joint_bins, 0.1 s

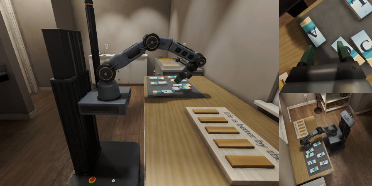R joints -10 52 63 18 100 29, 527 137 909, -60 21 -77, 36 93 -3, 64. Torso joints 435. Base. Camera 298 -788 1183, -5 92 -38, 100 5 -1

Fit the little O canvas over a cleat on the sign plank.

123 132 121 121 127 122 174 128 128 128 128
